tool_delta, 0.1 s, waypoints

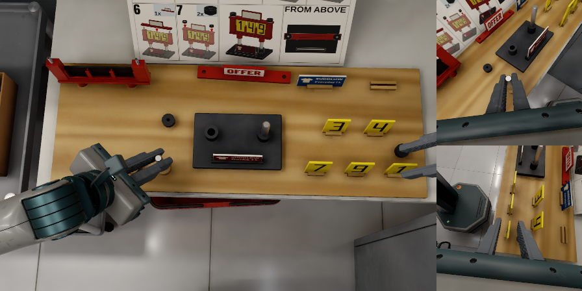R 308 932 202, -56 83 -2, 3 5 100, 36. L -129 960 213, 47 76 44, 69 0 -73, 12. Base. Camera 1040, -3 97 24, 100 3 0

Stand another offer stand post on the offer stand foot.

R499500500500499500500 L535502484500500500488 B500500500
